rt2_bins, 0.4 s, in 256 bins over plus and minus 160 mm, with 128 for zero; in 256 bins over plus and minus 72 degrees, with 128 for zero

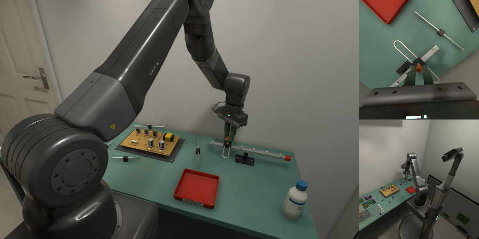R 603 -256 99, 0 0 -100, 63 78 0, 18. Base. Camera -127 -263 549, 84 26 -47, 30 -95 3

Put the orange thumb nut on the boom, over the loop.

0 127 128 123 128 128 128 227 128 128 128
